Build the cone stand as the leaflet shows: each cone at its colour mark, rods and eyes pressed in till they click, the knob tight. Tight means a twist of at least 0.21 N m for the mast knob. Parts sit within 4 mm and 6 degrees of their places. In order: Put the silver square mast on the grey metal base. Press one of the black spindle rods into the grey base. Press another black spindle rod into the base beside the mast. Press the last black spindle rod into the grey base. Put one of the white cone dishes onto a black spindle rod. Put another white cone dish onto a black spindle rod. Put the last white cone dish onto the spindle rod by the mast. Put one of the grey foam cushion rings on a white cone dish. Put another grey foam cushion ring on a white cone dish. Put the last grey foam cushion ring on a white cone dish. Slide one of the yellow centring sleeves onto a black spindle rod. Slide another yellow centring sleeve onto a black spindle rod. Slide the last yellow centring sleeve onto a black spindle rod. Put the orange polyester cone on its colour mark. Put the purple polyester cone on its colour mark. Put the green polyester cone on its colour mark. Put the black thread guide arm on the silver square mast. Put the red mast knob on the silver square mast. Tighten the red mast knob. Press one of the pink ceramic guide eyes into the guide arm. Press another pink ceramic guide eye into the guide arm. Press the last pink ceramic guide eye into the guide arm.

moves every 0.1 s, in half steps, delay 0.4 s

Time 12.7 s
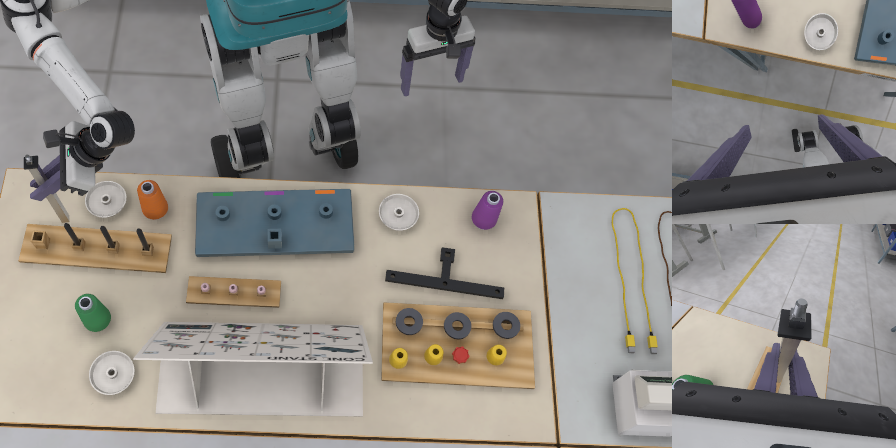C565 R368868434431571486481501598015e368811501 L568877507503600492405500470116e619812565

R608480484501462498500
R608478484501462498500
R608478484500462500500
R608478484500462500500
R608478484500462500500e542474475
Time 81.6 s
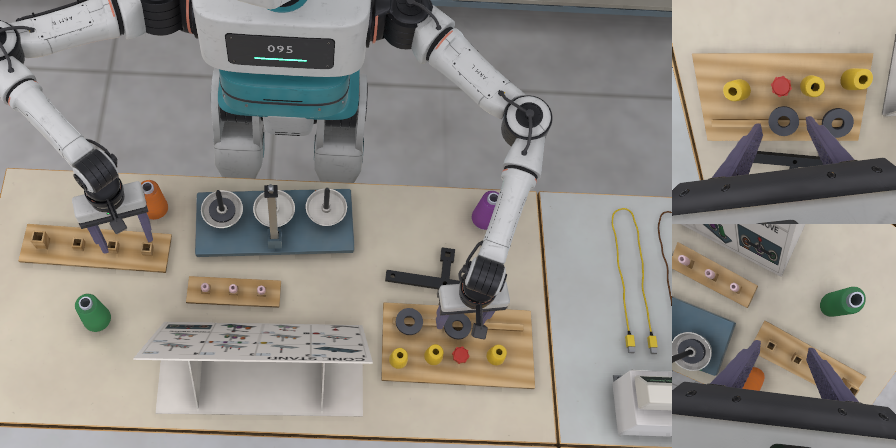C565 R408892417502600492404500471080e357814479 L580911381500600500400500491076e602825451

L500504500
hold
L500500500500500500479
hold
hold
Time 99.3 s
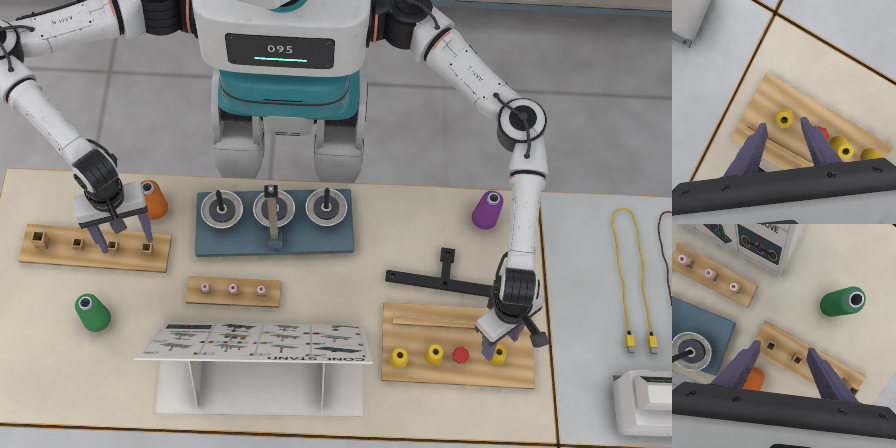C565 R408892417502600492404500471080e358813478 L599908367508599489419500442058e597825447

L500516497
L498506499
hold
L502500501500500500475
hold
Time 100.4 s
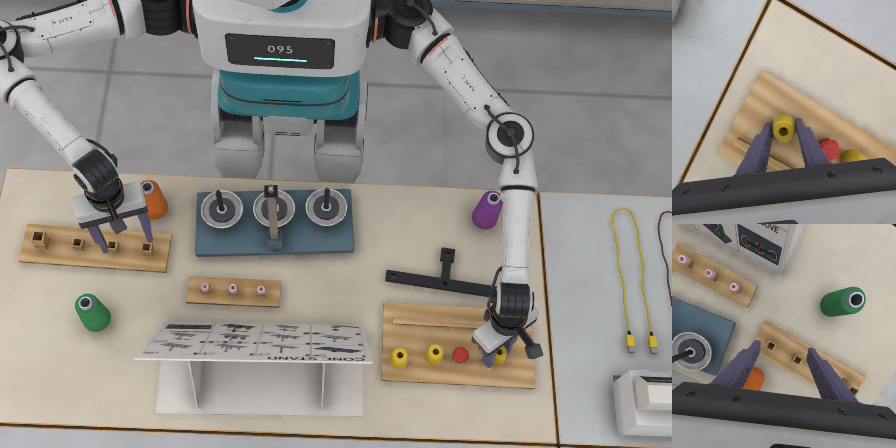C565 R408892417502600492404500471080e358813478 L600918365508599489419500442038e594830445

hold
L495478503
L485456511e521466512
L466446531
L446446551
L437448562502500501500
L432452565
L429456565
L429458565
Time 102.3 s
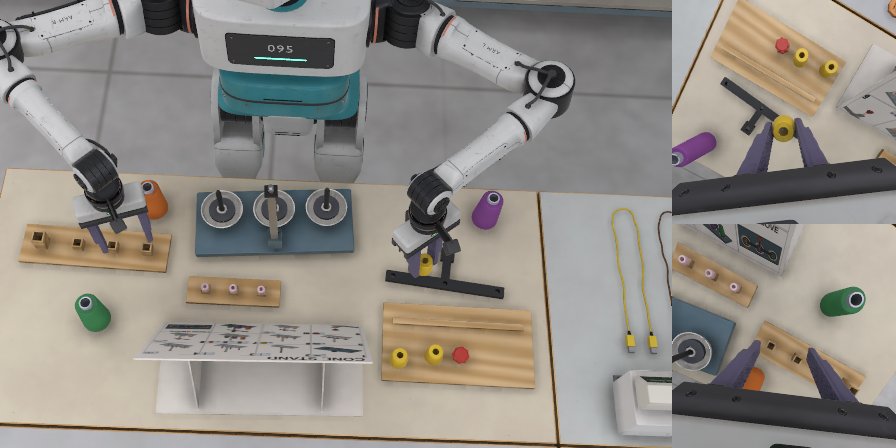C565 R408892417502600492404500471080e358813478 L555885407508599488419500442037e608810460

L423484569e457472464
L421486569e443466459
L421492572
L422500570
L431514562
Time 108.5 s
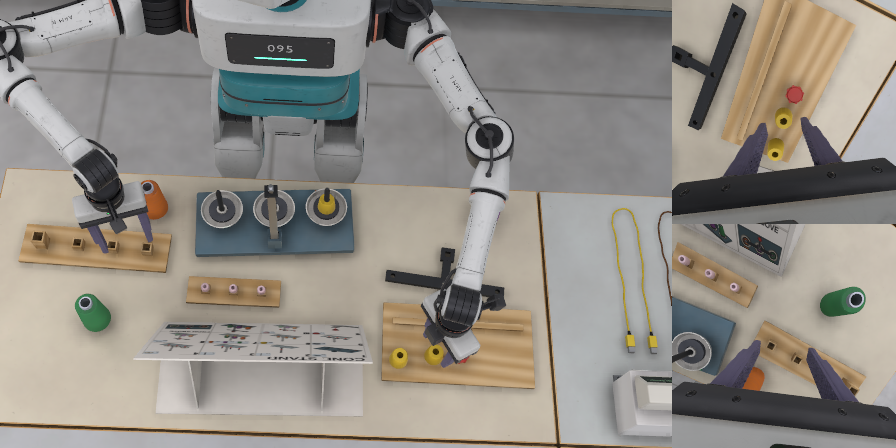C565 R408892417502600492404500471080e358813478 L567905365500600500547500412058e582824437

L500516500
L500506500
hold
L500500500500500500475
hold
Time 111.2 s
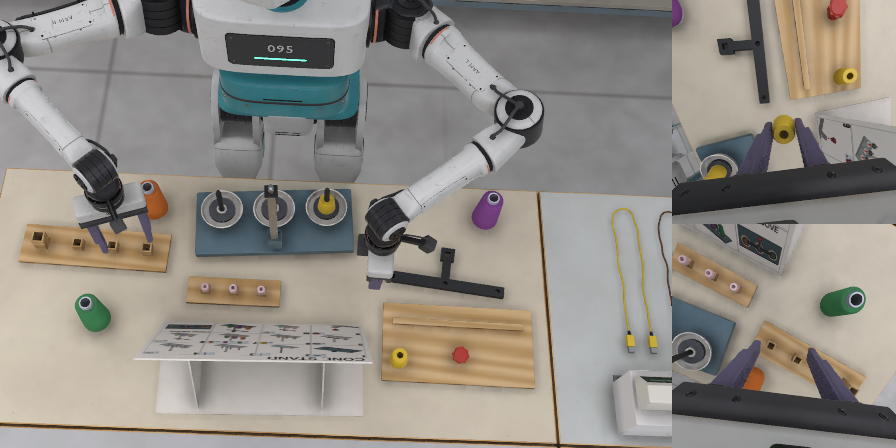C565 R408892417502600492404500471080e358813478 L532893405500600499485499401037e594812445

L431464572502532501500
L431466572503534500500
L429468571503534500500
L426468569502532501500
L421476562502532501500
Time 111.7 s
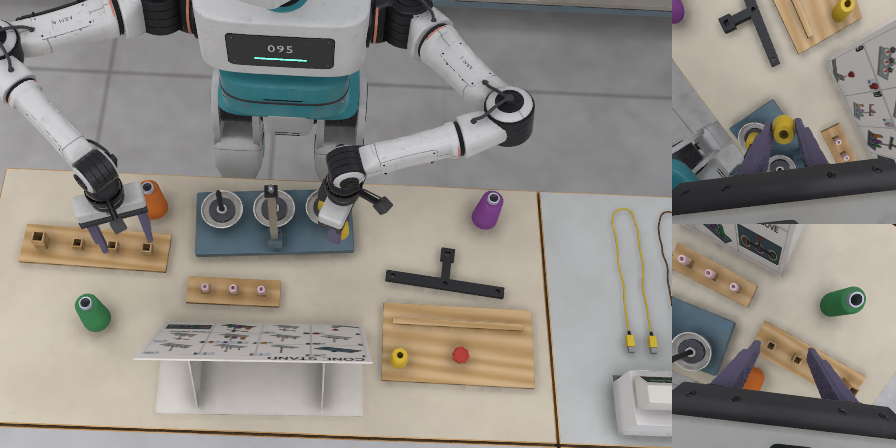C565 R408892417502600492404500471080e358813478 L513883426500600499455499411037e586805441

L419488552502532501500e416484479
L422512536500532500500
L431532520499530502500
L458542506500520503500
L486540501500510503500
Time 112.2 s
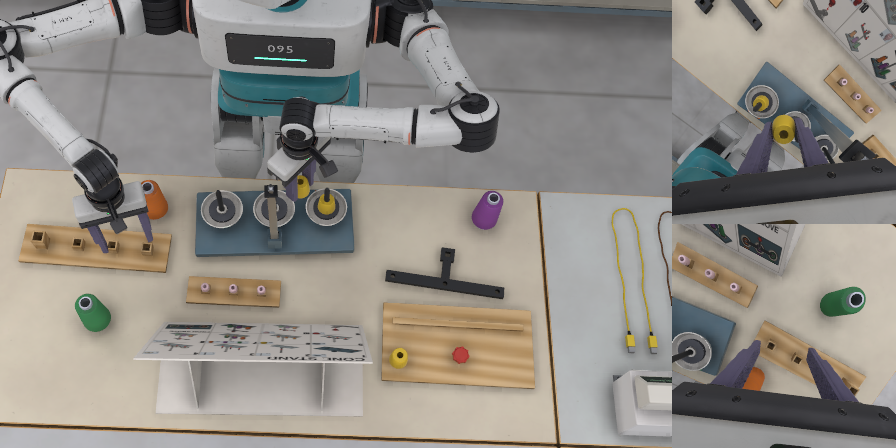C565 R408892417502600492404500471080e358813478 L491876443501600500429501429037e565799434

L498524499
L500506500
hold
hold
L500510500
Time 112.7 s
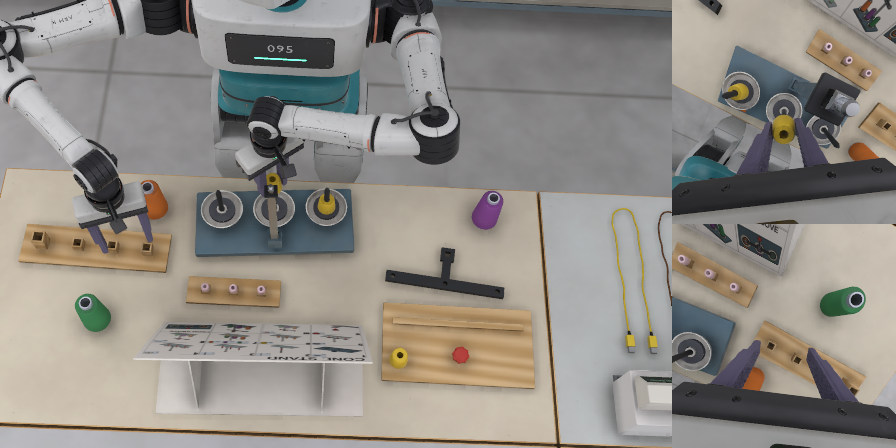C565 R408892417502600492404500471080e358813478 L482885446500600500419500442037e554804431

L500522500
L500530500
L500536500
L500548500
L500558500
L500560500
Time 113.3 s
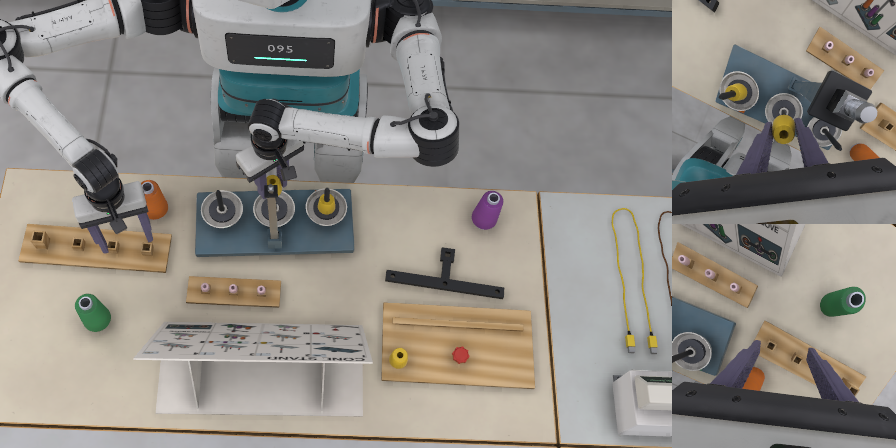C565 R408892417502600492404500471080e358813478 L482887446500600500419500442037e554805431

L500556500
L500544500
L500530500500500500515
L500516500
hold
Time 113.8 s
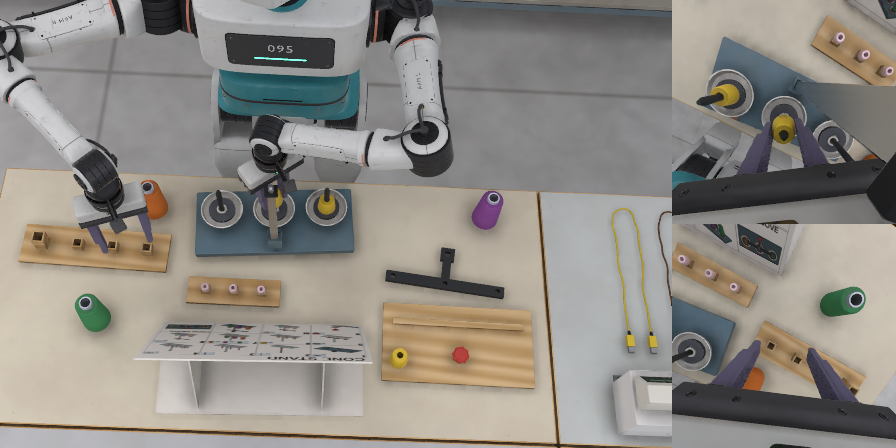C565 R408892417502600492404500471080e358813478 L482903446500600500419500442037e552815429

hold
hold
hold
L500480500e502480501
L500456500
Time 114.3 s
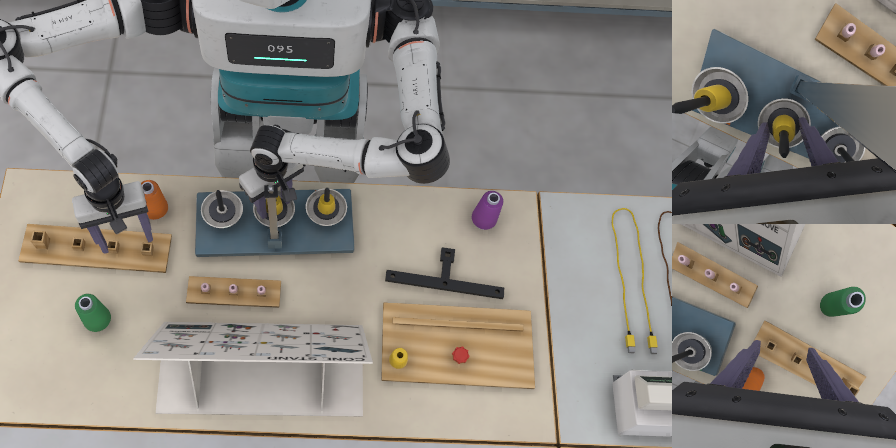C565 R408892417502600492404500471080e358813478 L482908446500600500419500442052e551817429

L501440498497504497500
L505430497492508494500
L512416495489510491500
L523408491487512491500
L540420484488514492500
L555444478490514494500
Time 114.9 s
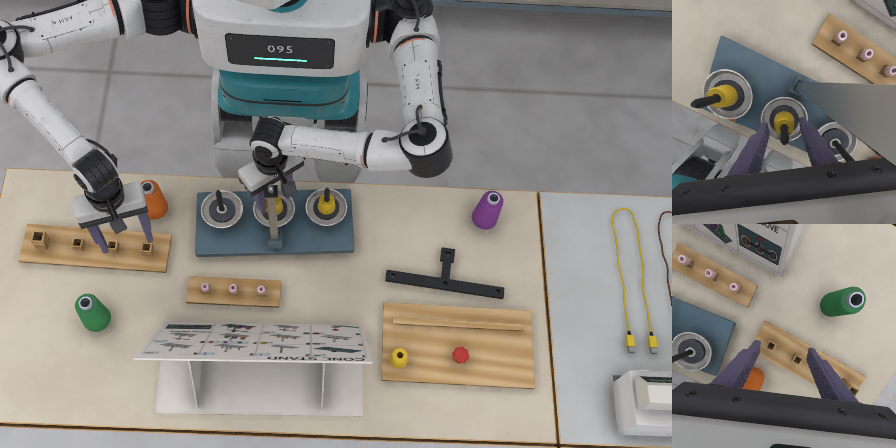C565 R408892417502600492404500471080e358813478 L482900446500600499418500443052e552811430

L572476467492512494500
L582502456494512495506
L582518446497510497500e587512521
L577528437497508497500
L568530429497508497500
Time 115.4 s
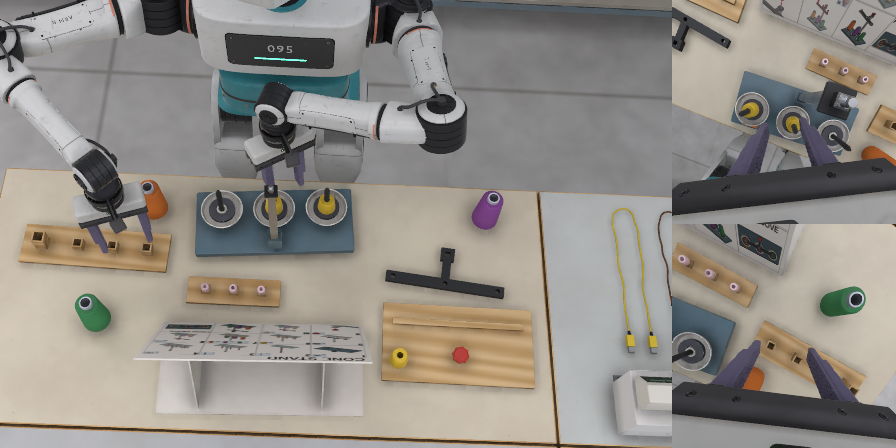C565 R408892417503600492404500471080e358813478 L493878442506599486411499454052e563797435

L563528425497508497500
L559526421496506499500
L554526417496506499500
L554526415495506496500
L552526413494506498500e522516511
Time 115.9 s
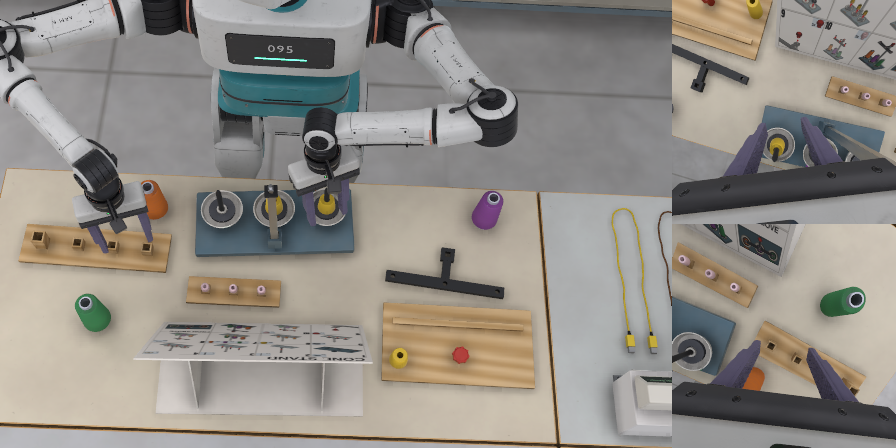C565 R408892417503600492404500471080e357813479 L514884425507598483407500463058e584803441

L550526414494506498500e515512507
L550524414496506499500e512516505
L551526415496506499500e509520502
L551528415496506499500e501516498
L547530414496508499500
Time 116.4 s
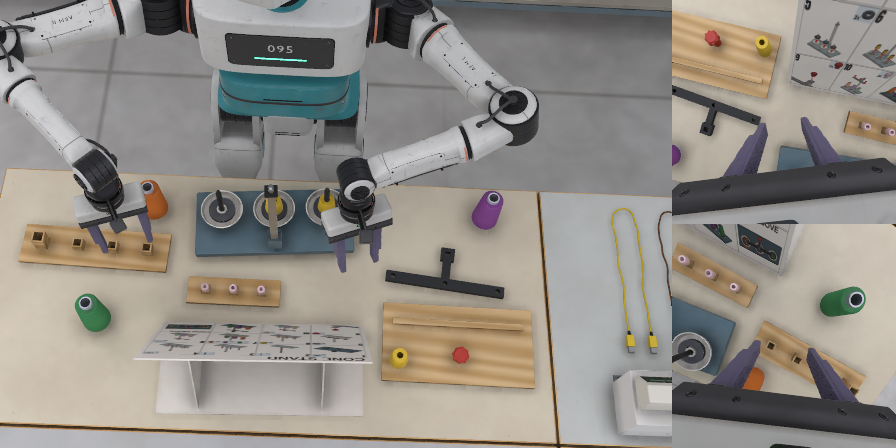C565 R408892417503600492404500471080e358813478 L529892401507597479405500468058e592809444

L541528417494508500500
L532524428494506500500
L521520444496504499500
L507510470
L501502490
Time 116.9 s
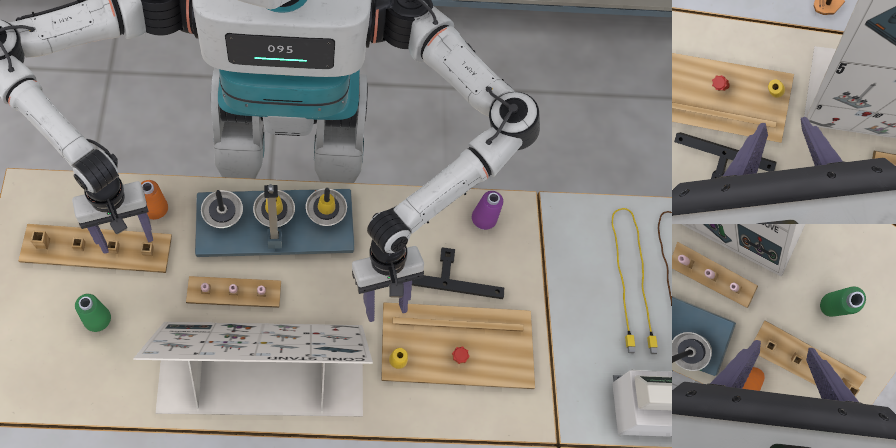C565 R408892417502600492404500471080e358813478 L543899377507597476403500475058e592815443

hold
hold
hold
hold
L500522494
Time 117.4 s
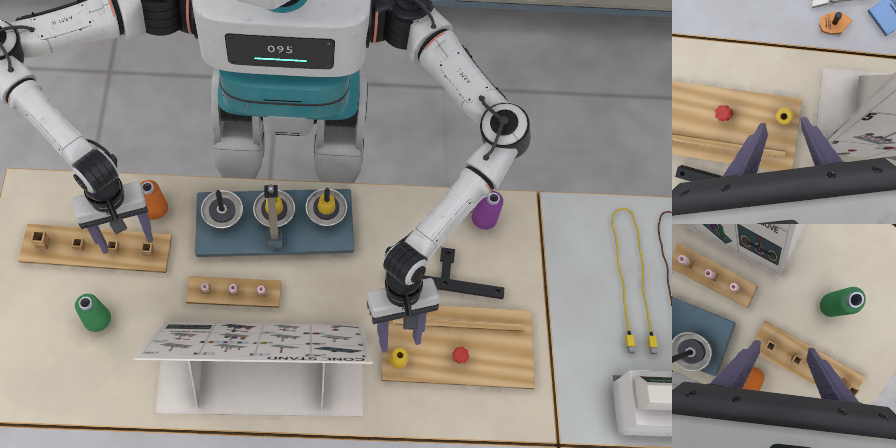C565 R408892417502600492404500471080e358813478 L548903367506596474403500477058e589817441

L500546487
L502554486
L503548487
L502540488
L502530491
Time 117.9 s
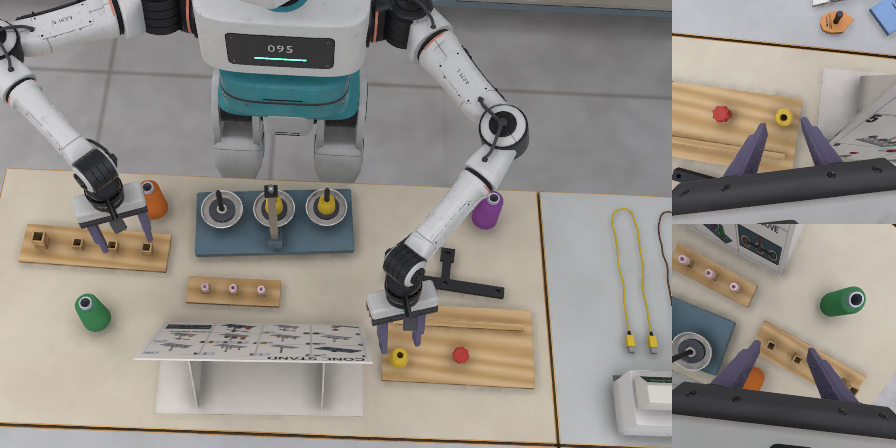C565 R408892417502600492404500471080e358813478 L548908366506596474403500477058e588820440

L501516496
hold
hold
L500500500500500500475
hold
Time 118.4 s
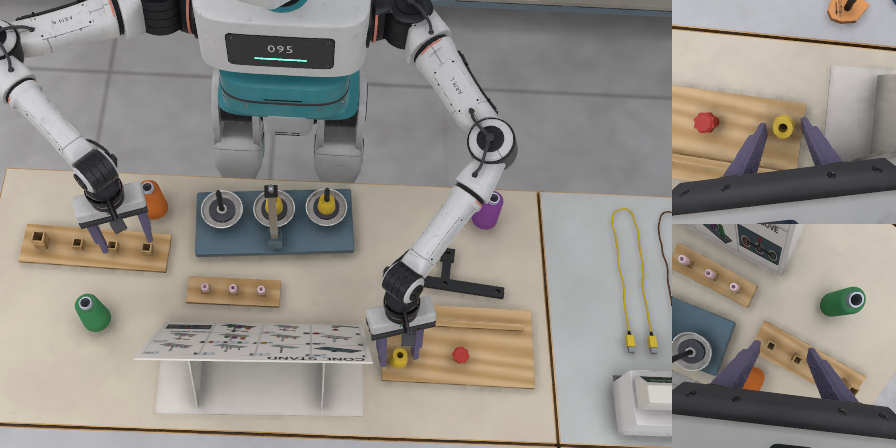C565 R408892417502600492404500471080e358813478 L548918363506596474403500477058e585825439

hold
hold
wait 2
L500500500500500500494
hold
hold
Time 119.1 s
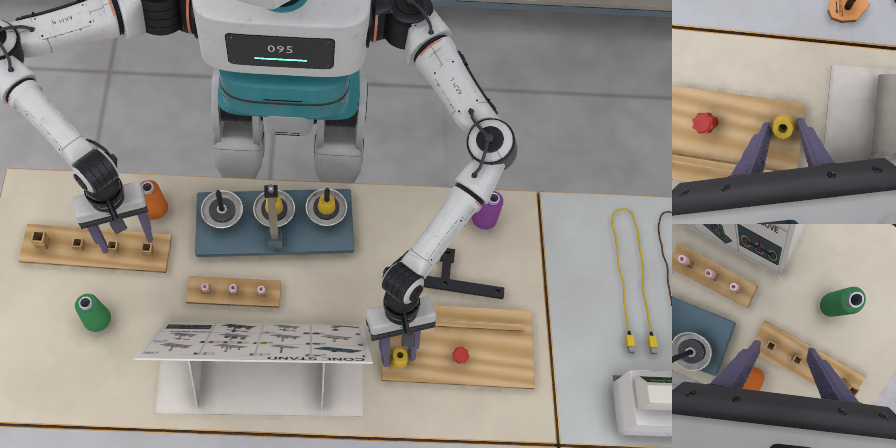C565 R408892417502600492404500471080e358813478 L548918363506596474403500477037e584825438

L498476506500504500500
L494450516500510500500
L483434535500516500500
L468430554500520500500
L451434561500522500500
L440440559503522500500e508460509
L429446556503522500500
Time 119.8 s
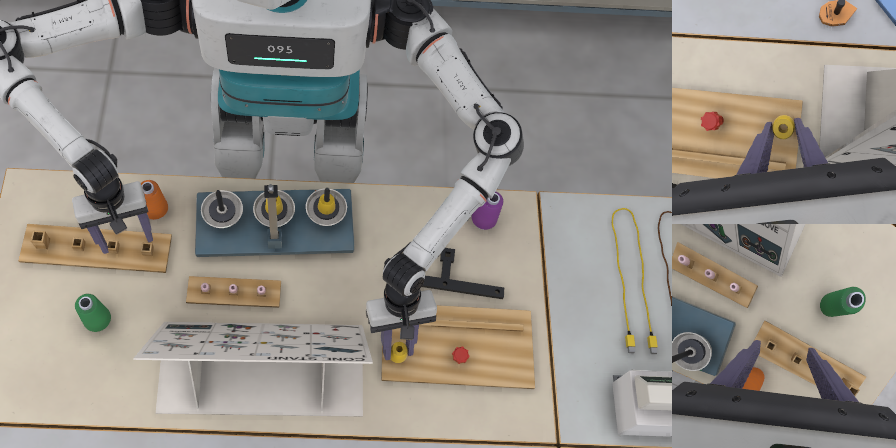C565 R408892417503600492404500471080e358813478 L546909368504596473401500484037e589820441

L421450553503522500500
L417454548500522500500
L413458544500522500500
L408462543502522501500
L408464543502522501500
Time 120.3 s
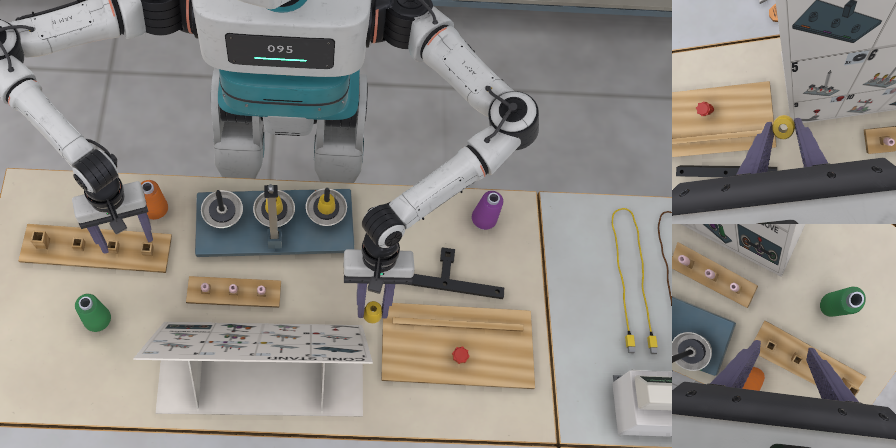C565 R408892417502600492404500471080e358813478 L529892384499596472400500506037e591810443

L408464540500522500500
L410466542500520500500e443476481
L407470545502520501500e439476482
L406472546502522501500e438480484
L409476549500522500500e435482487
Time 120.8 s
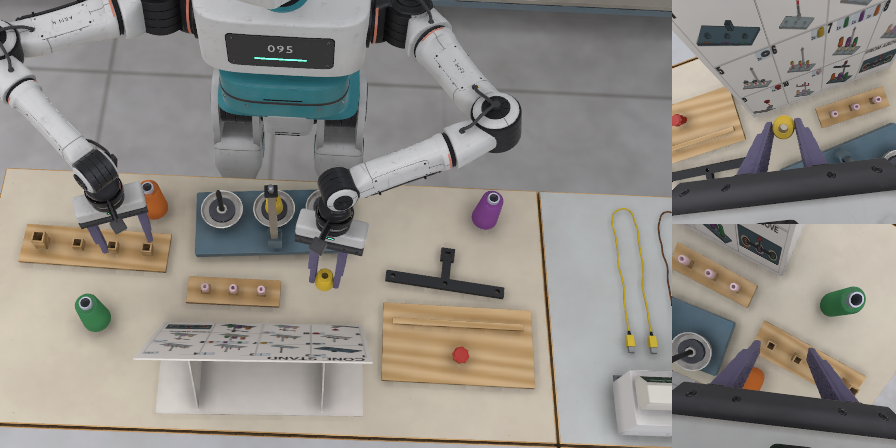C565 R408892417502600492404500471080e358813478 L504881396493596473404500527037e579805438

L410478550500522500500
L412482557500522500500
L416486562500522503500
L424494572500522503500
L430502580502522501500
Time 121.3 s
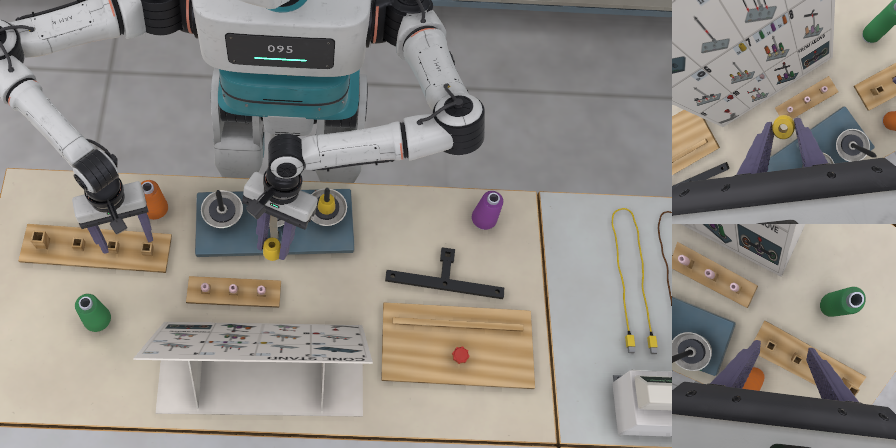C565 R408892417502600492404500471080e358813478 L478874409488596476411501546037e560799433

L440514586500522500500
L453522589500522500500
L469532583502520501500
L482538571502516501500
L492540543500510500500
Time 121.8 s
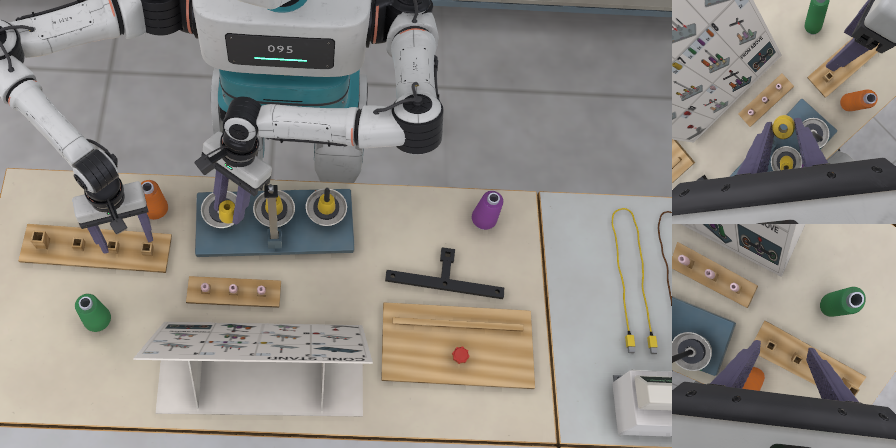C565 R408892417502600492404500471080e358813478 L458873430483596479423501564037e543798433

L499536517500506500500
L500522503
Le500500500
hold
hold
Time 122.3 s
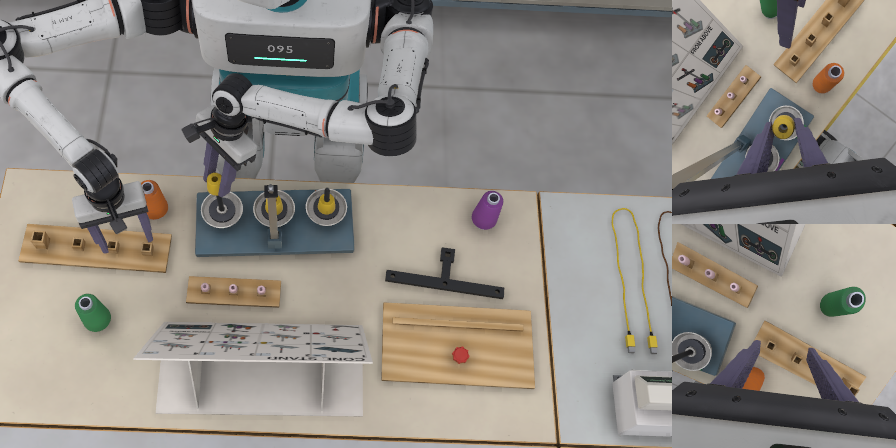C565 R408892417502600492404500471080e358813478 L453883445480596481432501573037e535801433

L503512500
L503522500
L500530500
L500536500
L500546500
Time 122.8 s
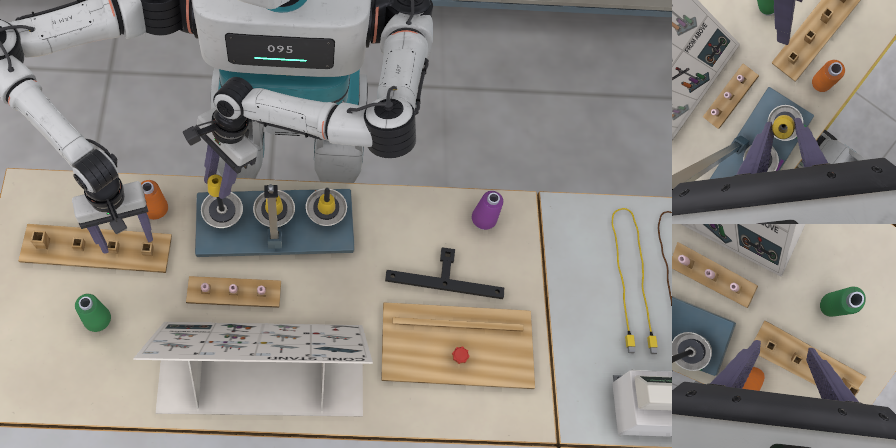C565 R408892417502600492404500471080e358813478 L453885445480596481432500573037e535802433

L500556500
L500560500
L500556500
L500544500
L502530501500500500515
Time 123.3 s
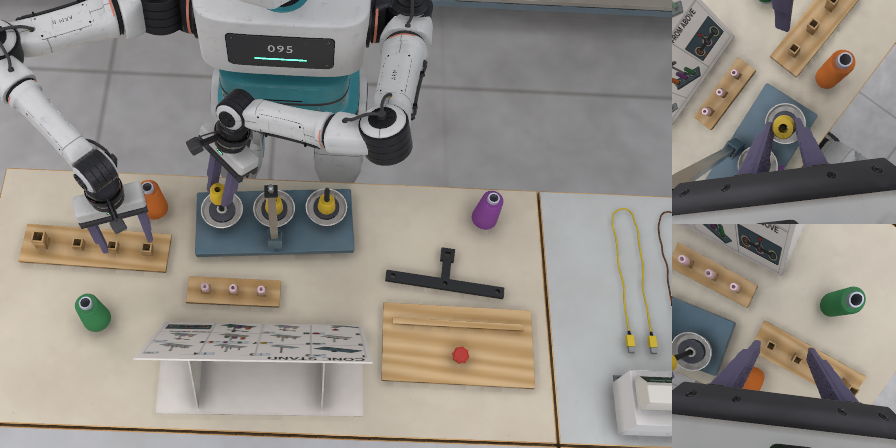C565 R408892417502600492404500471080e358813478 L453897445480596481432500573036e533808432

L500516500
hold
hold
hold
hold
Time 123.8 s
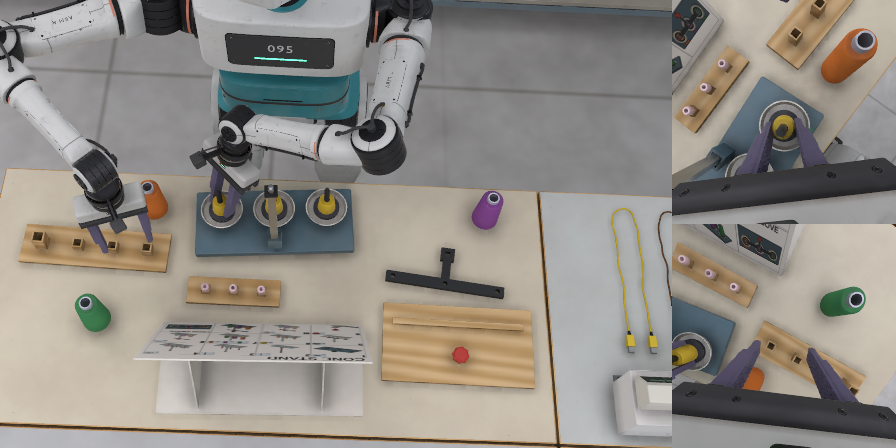C565 R408892417502600492404500471080e358813478 L453907445480596481432500573037e531814431

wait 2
R505496525502498501500 L500478500
R511492552504496501500 L502456501500498500500
R515486573504496501500 L503440503501492498500
R517486585506496502500 L504428501504486495500
R517486591509496502500 L513414506507478495500
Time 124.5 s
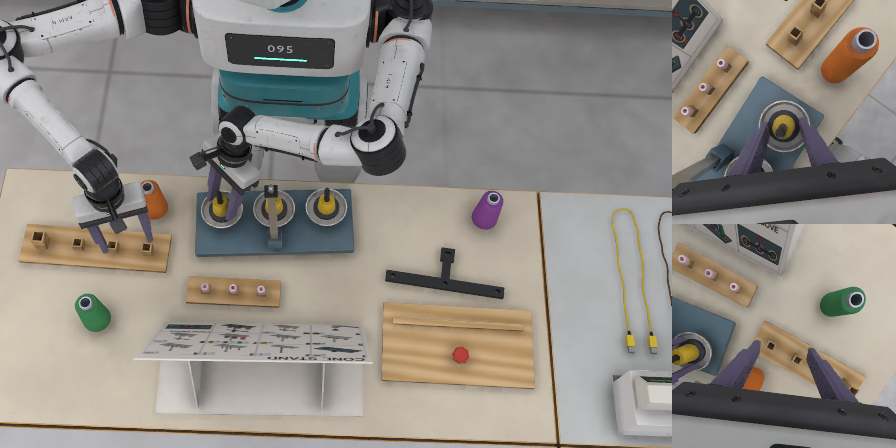C565 R408892417502600492404500470080e357813479 L453907445480596481432500573051e531813431

R517484591509496502500 L525410508508470494500
R515486575507496501500 L541424511508466494500e521452510
R510492556 L554446514507466495500e533458507
R505496531504498501500 L568472510505466497500
R502498510 L579492506505464497500
